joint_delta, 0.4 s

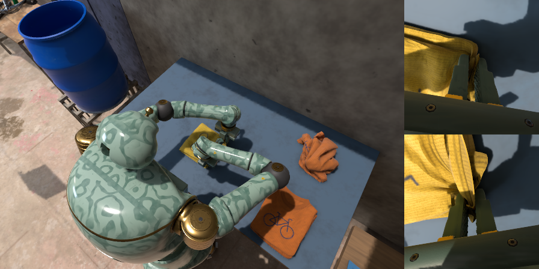R joints 88 24 -101 125 -147 100 72, 364 -51 28, 12 4 -99, 0 -100 -4, 11. L joints 82 -4 -82 60 111 -115 -78, 514 -48 29, -9 5 -99, 1 -100 -5, 10. Torso joints 267. Base. Camera 36 -354 1020, 38 37 -85, 60 -80 -8

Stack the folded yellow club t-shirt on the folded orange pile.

R549444536480555557492495 L535561519589562470541496 B500500500
